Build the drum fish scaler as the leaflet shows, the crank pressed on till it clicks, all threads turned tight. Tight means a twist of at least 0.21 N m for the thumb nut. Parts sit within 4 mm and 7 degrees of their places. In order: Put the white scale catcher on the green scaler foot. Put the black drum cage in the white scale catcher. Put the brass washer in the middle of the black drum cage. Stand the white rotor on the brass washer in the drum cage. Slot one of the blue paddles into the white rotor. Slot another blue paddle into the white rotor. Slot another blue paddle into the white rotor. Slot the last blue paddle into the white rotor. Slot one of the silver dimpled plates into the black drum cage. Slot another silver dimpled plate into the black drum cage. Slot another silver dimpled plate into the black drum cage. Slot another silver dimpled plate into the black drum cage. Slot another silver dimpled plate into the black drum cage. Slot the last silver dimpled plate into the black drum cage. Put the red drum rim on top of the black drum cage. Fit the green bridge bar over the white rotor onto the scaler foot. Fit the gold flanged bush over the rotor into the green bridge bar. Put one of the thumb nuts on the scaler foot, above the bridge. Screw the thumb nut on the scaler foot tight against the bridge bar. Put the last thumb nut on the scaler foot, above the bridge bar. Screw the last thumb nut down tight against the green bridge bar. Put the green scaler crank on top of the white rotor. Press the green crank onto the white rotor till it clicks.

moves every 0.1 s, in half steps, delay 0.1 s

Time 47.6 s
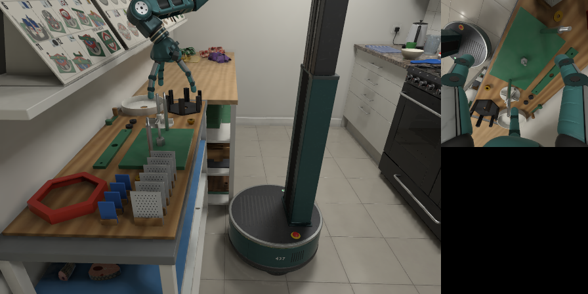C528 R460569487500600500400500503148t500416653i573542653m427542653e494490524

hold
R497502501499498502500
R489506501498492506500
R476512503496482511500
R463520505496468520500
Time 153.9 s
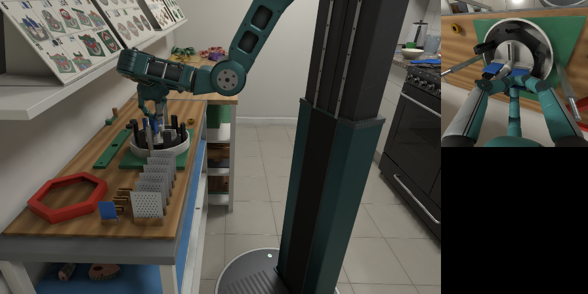C528 R450590477493594534448526419001t500493651i506503651m489506653e509545436

R500506500
R498508500498500500500
R500506498496500500500
R500504500492500500500
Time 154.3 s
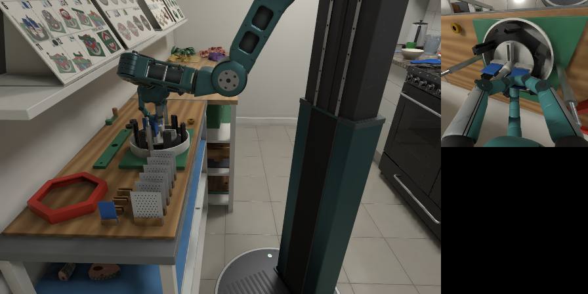C528 R449591477493594535448526419001t500493651i506503651m489506653e510545435

R500504506482500500500
R500504514478500500500
R500516514484500500500
R500526508
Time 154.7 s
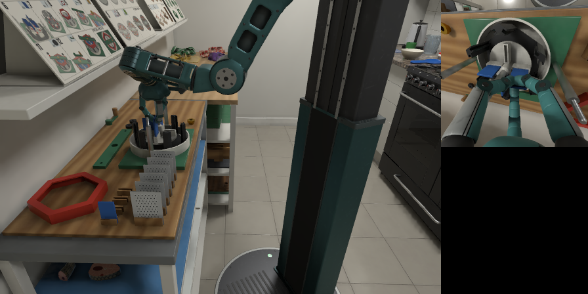C528 R449592479493597523448516416001t500493651i506503651m489506653e509545438

R500524500
R500516498
hold
hold
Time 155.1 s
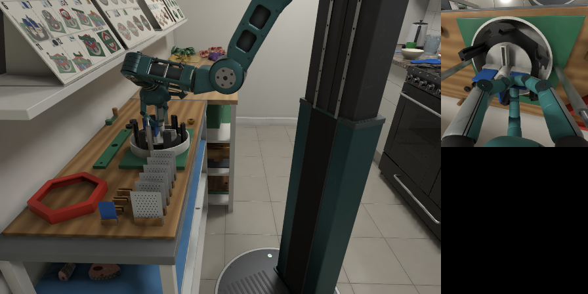C528 R449597479493597522448515416001t500493651i506503651m489506653e509544438

hold
hold
Ri482490487
Rt500508495i489494492m515491490
Rt500495499i503502498m502499496
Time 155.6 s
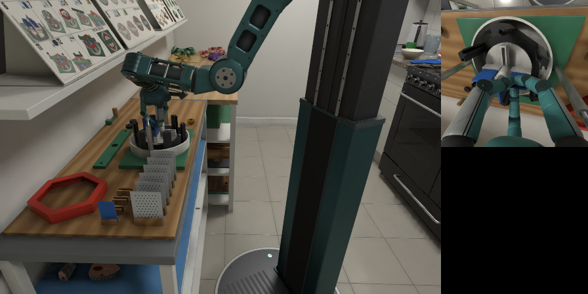C528 R449597479493597522448515416001t500493651i506503651m489506653e509544438

Rt500486501i512507501m493504499
Rt500484501i514508501m491505500
Rt500486502i514508503m491505501
Rt500495501i506503501m496503501
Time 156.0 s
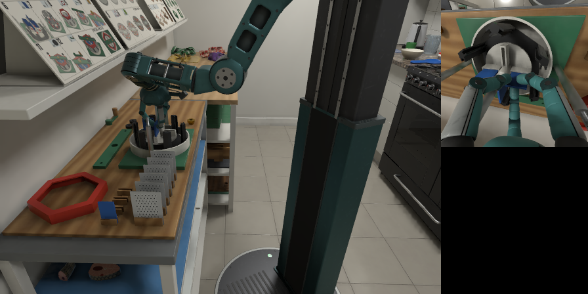C528 R449597479493597522448515416019t500482652i515508651m484509652e509544438

R500498500t500500501i501501500
R500478500t500502500
R500458498i499499500
R496448484498496502500m501500500
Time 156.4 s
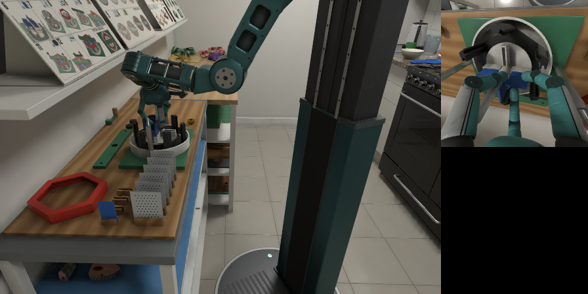C528 R449595479493597522448515416030t500477653i520512652m480512653e509544438

R490448470498492502500
R482452462498490500500
R473458458496490500500
R469466460496490500500
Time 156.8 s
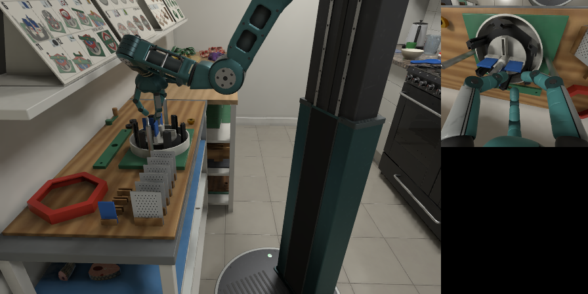C528 R447583473490598520453513413028t500478653i520511652m481511652e507543436

R470474464498490500500
R472480464498488502500
R473488460498488502500
R475496452498488502500
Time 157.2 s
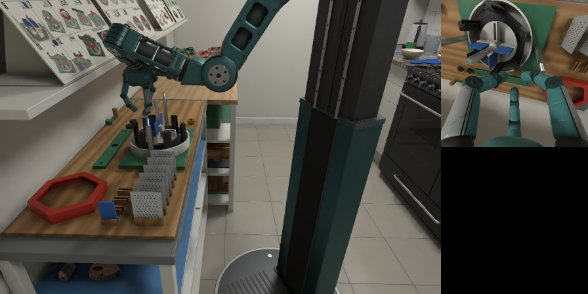C528 R441578465488598518459511410028t500478653i520511652m481511652e504542434

R475502440498488502500
R479512422498486500500
R481522406498486500500
R487532398496486502500
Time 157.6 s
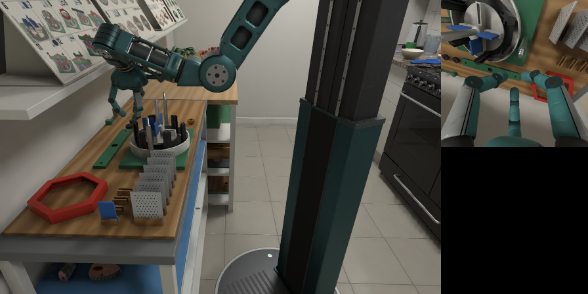C528 R435579452486598515468510406028t500478653i520511652m481511652e502541429

R493536396496484502500
R497538396498484502500
R499538398498486502500
R499540398496488502500
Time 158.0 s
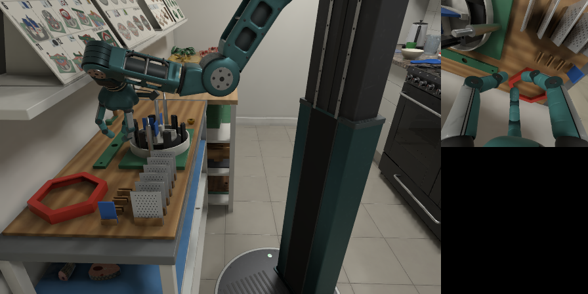C528 R433586430484598512478509403028t500478653i520511652m481511652e502541421

R501542398496488500500
R503542398496486500500
R505542402496486502500
R505540406496486502500
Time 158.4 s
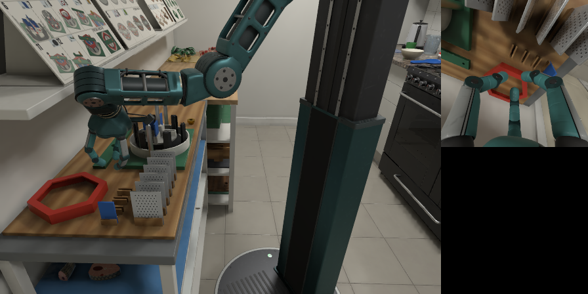C528 R434595408482598509488507401028t500478653i520511652m481511652e502538412

R505538414496488502500
R505530432496490502500
R503522454
R502512478498496500500
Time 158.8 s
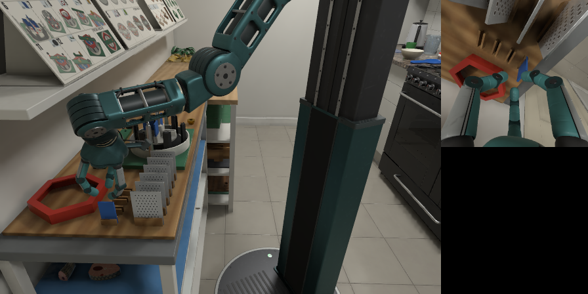C528 R435603389480598505496505400028t500478653i520511652m481511652e500534403

hold
hold
hold
R500500500
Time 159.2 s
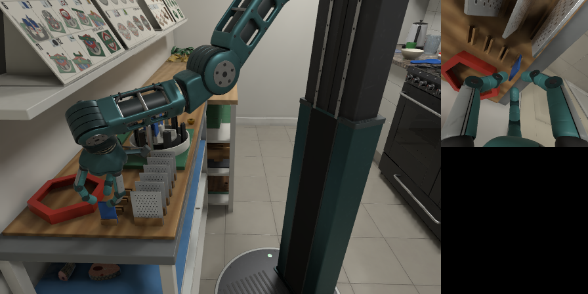C528 R435605387480598504498504400028t500478653i520511652m481511652e500533401

R500502498t500503500i498499500m502499500
R500512498t500506500i496498500m504497500
R500522498i496498500
R500526500500502500500t500506500i496497500m505497500
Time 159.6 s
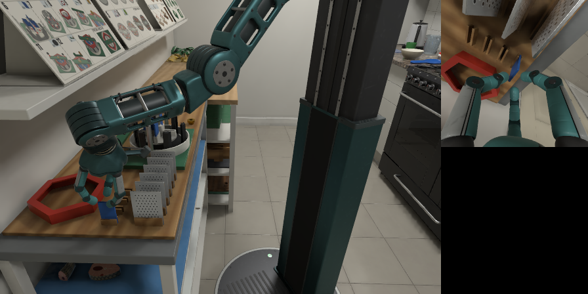C528 R435606386480598504498504400024t500480653i518510653m482510653e500533401

R500524500t500506500i496497500m505497500
R500516500t500506500i496497500m505497500
R500506500t500506500i495497500m505497500
Rt500501500i495497500m501500500
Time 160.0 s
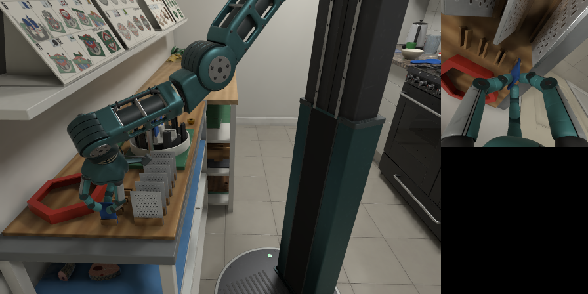C528 R435611386480598505497504400012t500487653i513508653m487507653e497531399

Rt500500499i495497499
Ri494496499
Rt500507497i495497497m507496497
Rt500514494i489493493m514492492
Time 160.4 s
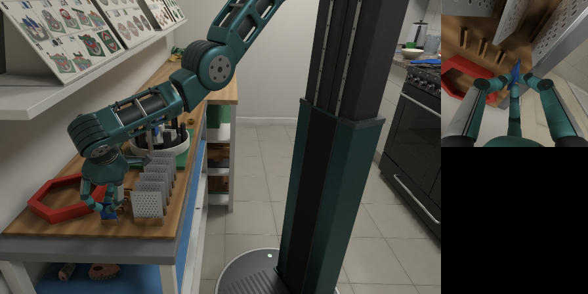C528 R435611386480598504497504400009t500487653i510506653m488507653e497531399

Rt500519490i483490487m520488487
Rt500520489i481489486
R500496500i483489488m516490489
R500480500t500519490i484490489
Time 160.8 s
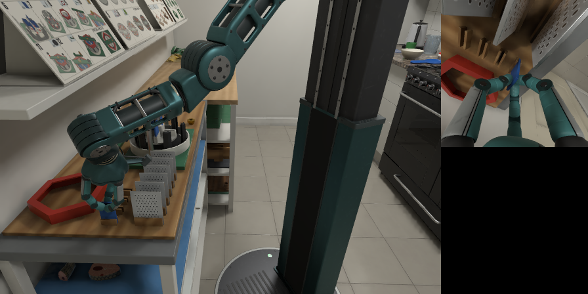C528 R435611386480598504497504400002t500488653i507504651m493504651e497531399

R500464502i482490488m517490488
R498460518
R497462540
R497464566502500502500
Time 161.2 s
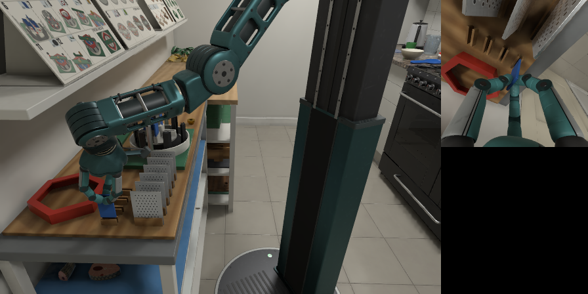C528 R434605388480598504497504400002t500488653i507504651m493504651e500534402

R495462586
R495460598
R497458600
R497458598502500502500
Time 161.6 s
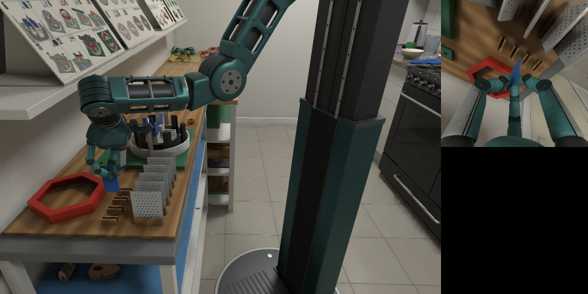C528 R434596405479598505497504400002t500488653i507504651m493504651e505540412

R499460598
R501460600
R503460600502500502500
R507462600
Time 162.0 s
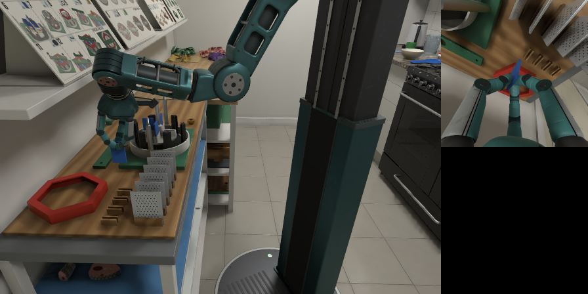C528 R433587426478597505497505400002t500488653i507504651m493504651e508544422

R513464598502498502500
R517468590
R521472580502500500500
R525480568
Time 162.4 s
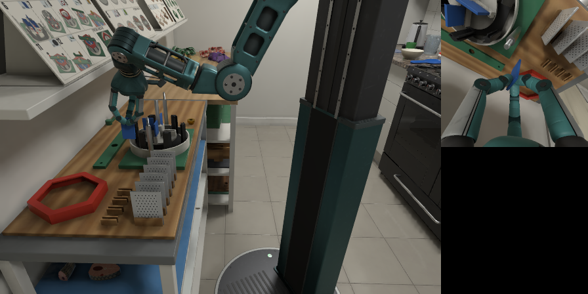C528 R436579447477597505498505400002t500488653i507504651m493504651e511546429

R529486558
R539490559
R549494565500500498500
R551502565
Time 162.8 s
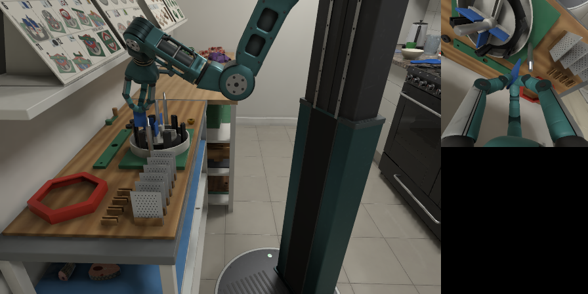C528 R444576463477597506498505400001t500487654i506503651m494503650e517548435

R549508559498502498500
R539510549
R529512542
R522516538
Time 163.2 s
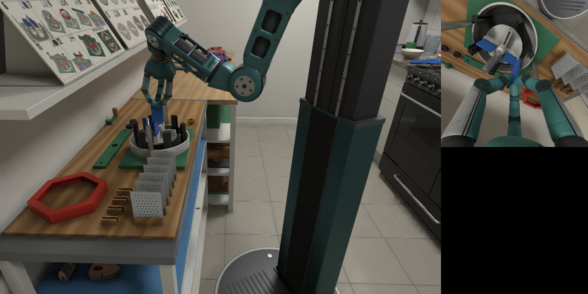C528 R453577474478598504498504400001t500487654i506503651m494503650e522549438

R519520540
R515530542500502498500
R513540540
R508544524
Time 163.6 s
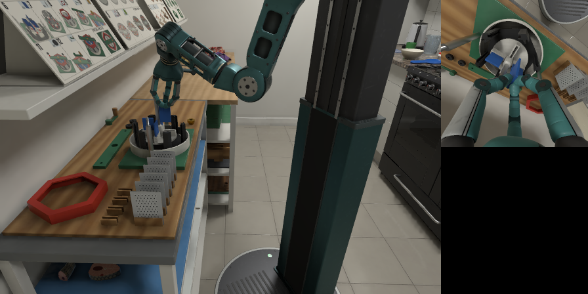C528 R457582483479598504497504400001t500487654i506503651m494503650e525550439

R504542506
R500526500t500520489
hold
hold
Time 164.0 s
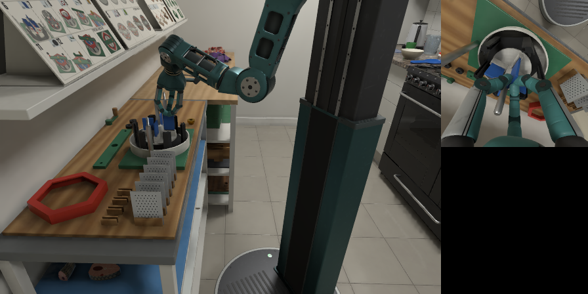C528 R458590486479598504497504400001t500487654i506503651m494503650e527551439

hold
R504498500500502508500
R508498498502502518500
R512498498502502522500
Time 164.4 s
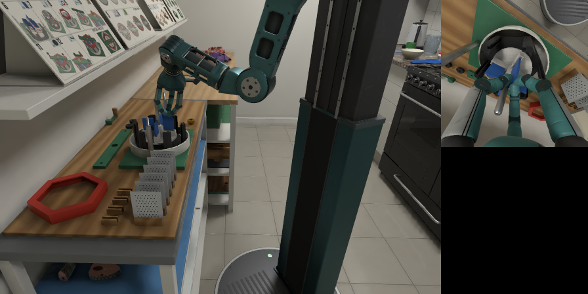C528 R458590486475597505496504400001t500487654i506503651m494503650e531551438

R512496498502504520500
R506498498
R500502500500500504500
R498508500
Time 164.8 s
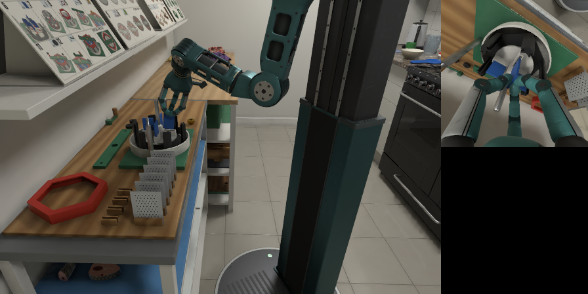C528 R460589486465593507494505400001t500487654i506503651m494503650e536552436

R500510500
R502506500500500496500
R502502500500500490500
R494502500500500482500
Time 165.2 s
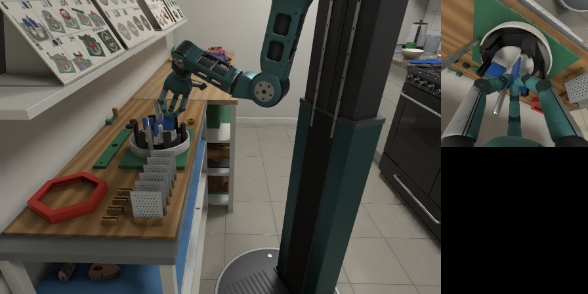C528 R460591486465594506494505400001t500487654i506503651m494503650e536552436

R486506500500500478500
R484516500500500484500
R490526500
R498524500
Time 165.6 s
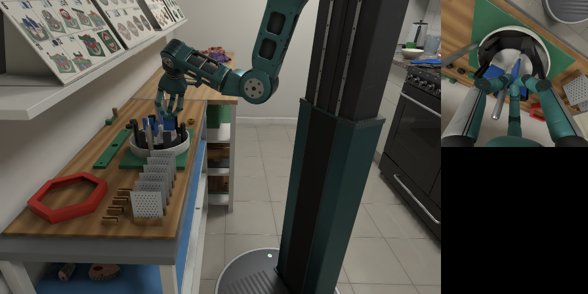C528 R458593486478597506495505400001t500487654i506503651m494503650e529551438

R502514500
R502506500
hold
hold
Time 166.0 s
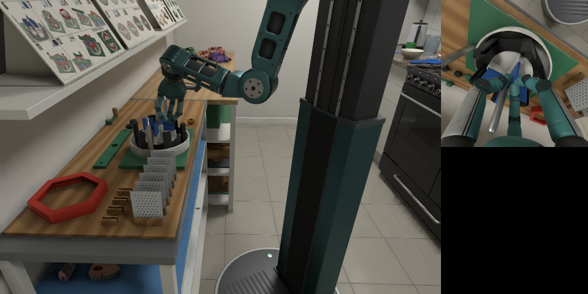C528 R458596486478597506495505400001t500487654i506503651m494503650e529551438

Rt500516492i488493491m512493492
Rt500505498i496497498m504498498
Rt500499500i501500500m499500500
Rt500499500i501501500m499501500
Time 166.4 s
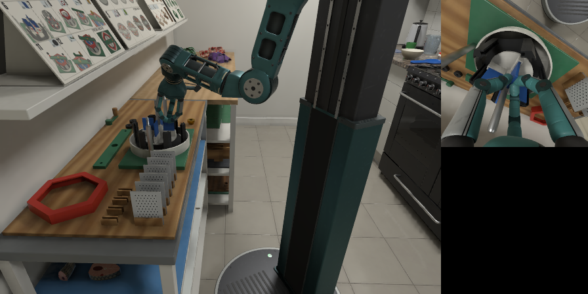C528 R458596486478597506495505400001t500487654i506503651m494503650e529551438

Rt500499500i502501500m498501500
Rt500498500i502501500m498501500
Rt500495499i506503500m495503500
R500498500t500491498i511506501m489506501
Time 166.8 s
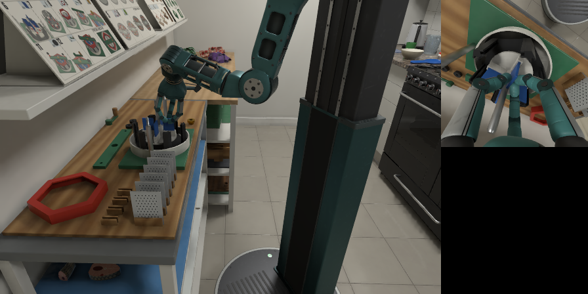C528 R458596486478597506495505400007t500484654i508505651m491505651e529551438

R500480500t500494498
R500462496498502500500t500498499
R504464476494516506500m497502501
R507480452488530510500
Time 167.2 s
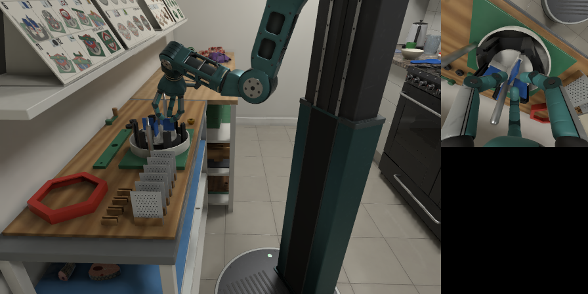C528 R458591485477597506492504400027t500477652i518511652m482511651e529551438

R513494432480540514500
R515504420476548518500
R517512412472552520500
R515514410470552520500
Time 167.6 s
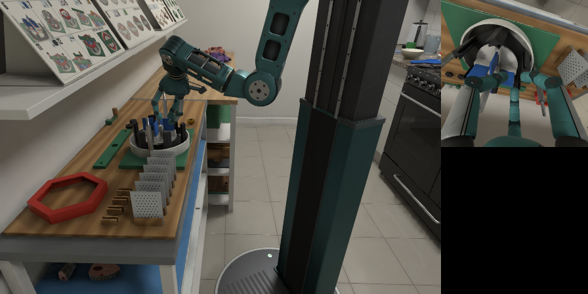C528 R460590472468595501466490406027t500478652i519511652m481511652e533552435

R515516410468552520500
R515520412468550522500
R515522418470546522500
R515524426472540520500
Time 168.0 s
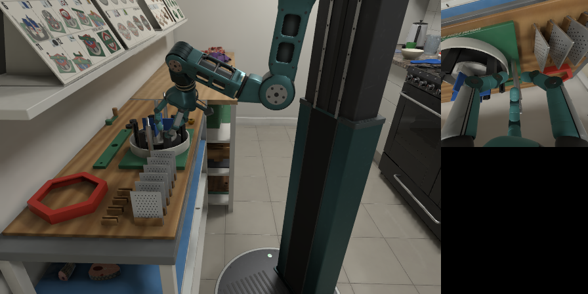C528 R463593453453588497438464430027t500478652i519511652m481511652e542553432

R513522440476530514500
R507518458482522510500
R502510478490512506500
hold
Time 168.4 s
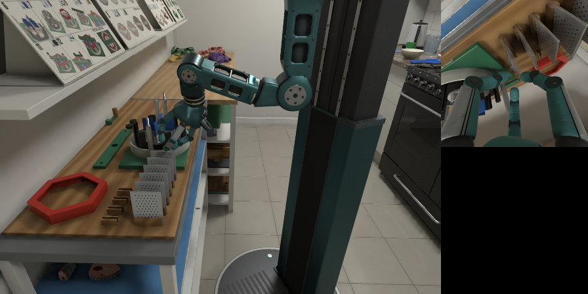C528 R465598439441581497428446455027t500478652i519511652m481511652e551553431

hold
R500500500
R500502500t500503500i498499500m502499500
R500512500t500505500i497498500m504498500
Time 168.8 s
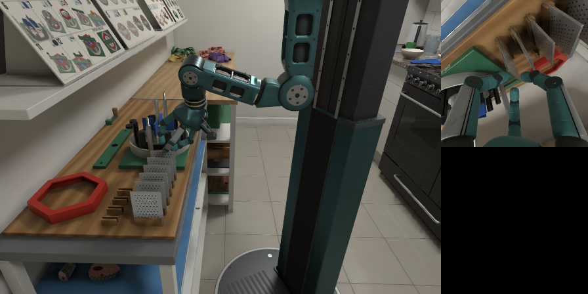C528 R465598439441581496429446456027t500478652i519511652m481511652e551553431

R500522500498500500500
R502526498t500505500i496498500m504498500
R500524500t500505500i496498500m504498500
R500516500t500505500m504498500
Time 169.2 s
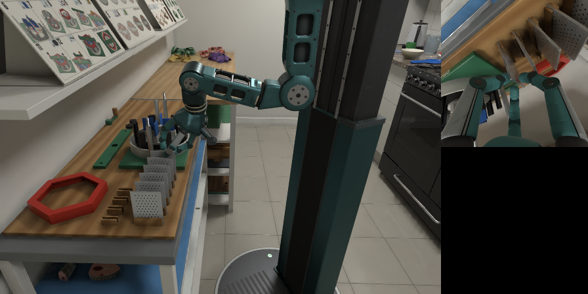C528 R465603439441581495428445456017t500484652i515509652m485509652e552553431

Rt500505500i496498500m504498500
Rt500505500i496498500m504498500
Rt500505500i496498500m504498500
Rt500505500i501500500m504498500
